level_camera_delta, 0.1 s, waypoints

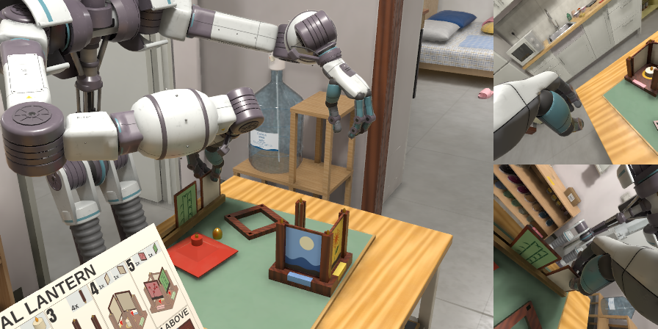R -101 623 1314, 11 94 33, -88 -6 47, 5, tips 22 45 153, 33 72 155, 9 70 154. L 246 503 1327, -1 100 1, -80 -1 61, 26, tips 21 -35 153, 33 -81 155, 9 -81 154. Base. Camera 734, 0 41 91, 100 1 0

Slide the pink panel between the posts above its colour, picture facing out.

R500500500500501500495t500505500i500495500m500495500 L500499500500500500501t500500500i500500500m500500500 B500500500
